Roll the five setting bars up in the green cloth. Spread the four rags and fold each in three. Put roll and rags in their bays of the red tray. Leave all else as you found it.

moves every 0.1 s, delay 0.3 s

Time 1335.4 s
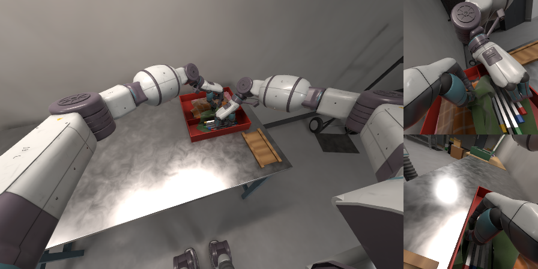C554 R531663374502598479404497474004t522540652i524575653m509554590e627576321 L521647406518598492409513462000t520452651i525434653m508444579e421575315 E486554

Rt499490503i498509503m500500506
Rm500500504
R500501500t499497501i499504501m500500507
Rt500505499i500496499m500500501
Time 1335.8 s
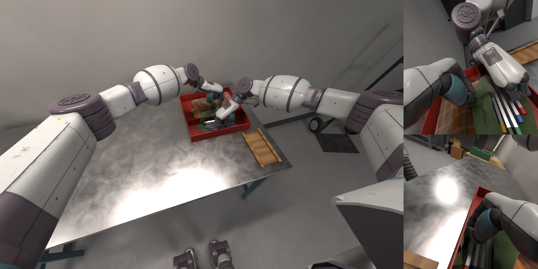C554 R531663374502598479404496474000t522546650i525570652m509554586e627576321 L521646406518598492409513462000t520452651i525434653m508444579e421575315 E486554

Rt500508499i501493498m500500496
Rt501505499i501495499m500500496
Rt500504499i500496499m500500496
Ri500498500m500500496
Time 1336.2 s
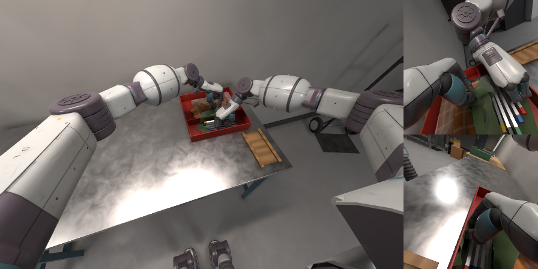C554 R531663375502598479404497474004t522540652i524576654m509554591e627576321 L521647406518598492409513462000t520452651i525434653m508444579e421575315 E486554

Rt501506499i501495499
Rt501506499i501495499m500500496
Rt501509498i501492498m500500496
Rt500510497i501491497
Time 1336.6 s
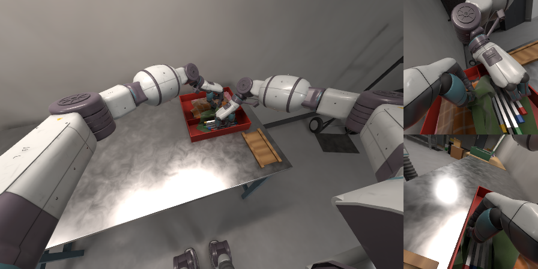C554 R531663374502598479404496474000t522547651i525570653m509554586e627576321 L521647406518598492409513462000t520452651i525434653m508444579e421575315 E486554

Rt499493503i499507503m499500511
Rt499497501i499503501m499500511
Rt501505498i501494498m500500506
Rt501514495i502485494m500500496
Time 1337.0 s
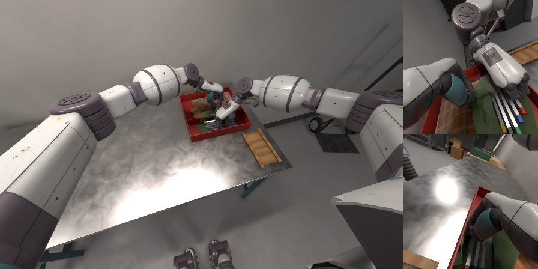C554 R531663374502598479404496474000t522551651i525567653m509554581e627576321 L521647406518598492409513462000t520452651i525434653m508444579e421575315 E486554

Rt501514495i502486495m500500496
Rt502517494i503484493m500500496
Rt503521491i504479490m500500496
Rt503522490i504478489
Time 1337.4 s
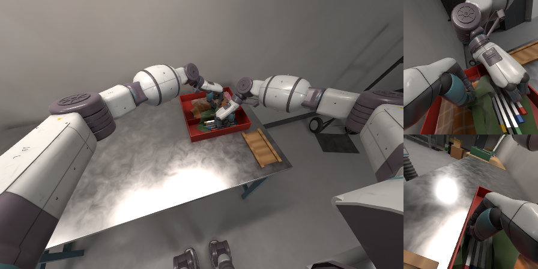C554 R531663374502598479404496474000t522551651i525566653m509554589e627576321 L521647406518598492409513462000t520452651i525434653m508444579e421575315 E486554

Rt503523490i504477489m500500496
Ri503476489m500500496
Rt503523489i503476488
Rt499494503i497506502m500500511
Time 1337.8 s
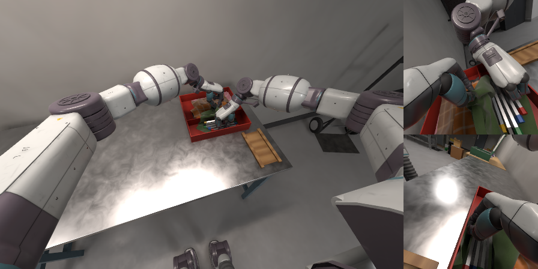C554 R531663374502598479404496474000t522552651i526566653m508554584e627576321 L521647406518598492409513462000t520452651i525434653m508444579e421575315 E486554

Rt500498503i498503502
Rt500499502i499501502m500501511
Rt500502501i500497501
Rt500504500i501495500
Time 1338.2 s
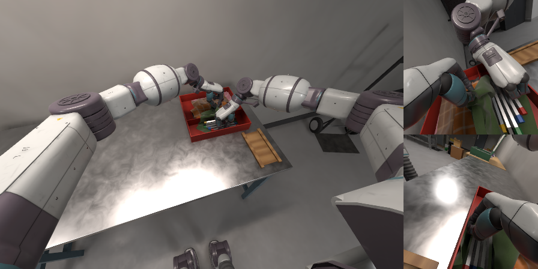C554 R531663374502598479404496474000t521552651i525566653m508554582e627576321 L521647406518598492409513462000t520452651i525434653m508444579e421575315 E486554

Ri501493499
hold
Rt502514495i503483494m500500498
Rt503526489i505472488m500499496
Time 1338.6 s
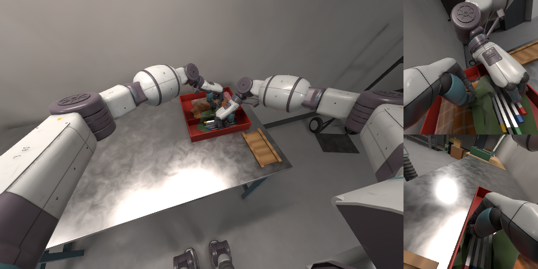C554 R531663375502598479404496474000t521551653i524569656m508554593e627576321 L521647406518598492409513462000t520452651i525434653m508444579e421575316 E486554

Rt504533484i506465483
Ri506466483m500500496
Rm500500496
R500500500m500500496
Rm500500496
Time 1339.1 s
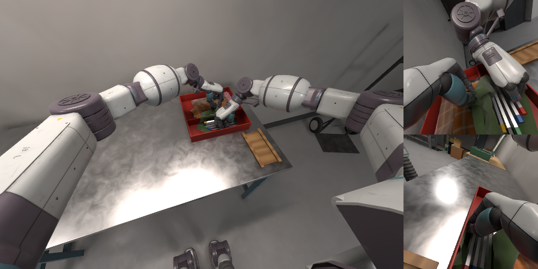C554 R531663375502598479404497474000t521553653i525566655m508554590e627576321 L521647406518598492409513462000t520452651i525434653m508444579e421575315 E486554

Rm500500496
Rm500500496
Rm500500496
Rt504527488i505471487
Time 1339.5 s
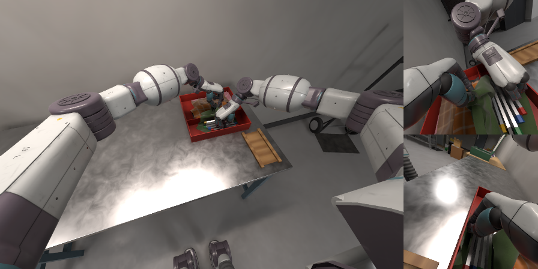C554 R531663374502598479404497474000t520553653i525566655m508554585e628576321 L521647406518598492409513462000t520452651i525434653m508444579e421575315 E486554

Rt504521492i504477491m500501497
Rt503515495i503483494
Ri503483494m500502498
Ri503482494
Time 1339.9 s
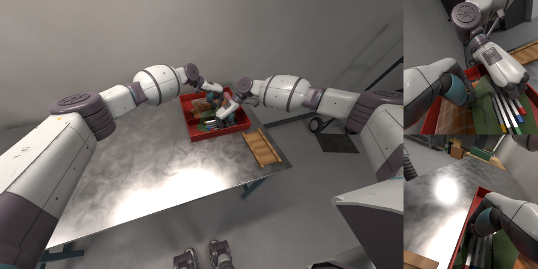C554 R531663374502598479404496474000t520553653i525566655m509554581e627576321 L521646406518598492409513462000t520452651i525434653m508444579e421575315 E486554

Rm500501500
hold
Rt503521493i504480493
Rt503525491i504477491
